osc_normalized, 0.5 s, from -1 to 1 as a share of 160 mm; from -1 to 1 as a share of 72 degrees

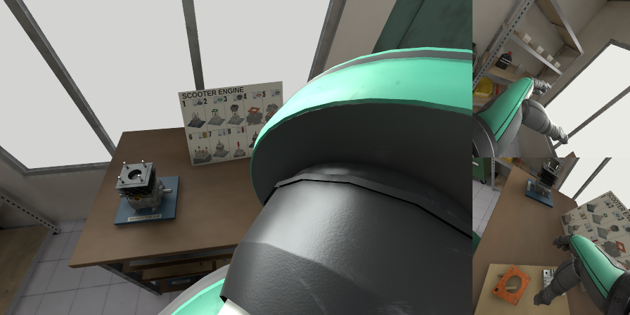R 132 -498 125, 0 7 -100, 95 31 2, 96, tips 15 -17 121, 21 110 122, 4 111 123, -13 111 119, -27 106 101. L 402 387 520, 63 -77 -9, -78 -61 -14, 96, tips 15 12 123, 21 -106 124, 4 -106 125, -13 -107 122, -28 -104 102. Base. Head -54 48. Camera 46 -64 645, 39 -55 -74, -81 -58 0

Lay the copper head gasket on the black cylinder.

[-0.180, 0.161, -0.156, 0.073, 0.019, -0.070, -1.00, 0.000, 0.000, 0.000, 0.000, 0.000, 0.000, 0.000, 0.000, 0.000, 0.000, 0.000, 0.000, 0.000, 0.000, 0.000, 0.000, 0.000, 0.000, 0.000, 0.000, 0.000, -1.00, 0.000, 0.000, 0.000, 0.000, 0.000, 0.000, 0.000, 0.000, 0.000, 0.000, 0.000, 0.000, 0.000, 0.000, 0.000, 0.000, 0.000, 0.000, 0.000, 0.000]
